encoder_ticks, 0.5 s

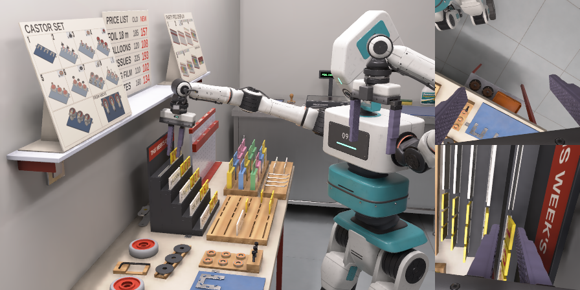R joints 111 38 -101 40 -86 97 -50, 613 -448 257, 11 -9 -99, 77 -62 14, 26. L joints 164 48 -123 92 -43 115 -140, 330 300 444, 0 0 -100, 0 100 0, 128. Torso joints 379. Base. Camera 1277 1258 807, -43 -86 -27, -89 45 -1
3306,2475,897,2502,1068,3153,1477,26,3919,2598,646,3099,1557,3360,461,128,379,0,0,2048

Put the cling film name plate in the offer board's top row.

3321,2445,899,2443,1066,3175,1445,26,3919,2598,646,3099,1557,3360,461,128,379,0,0,2048
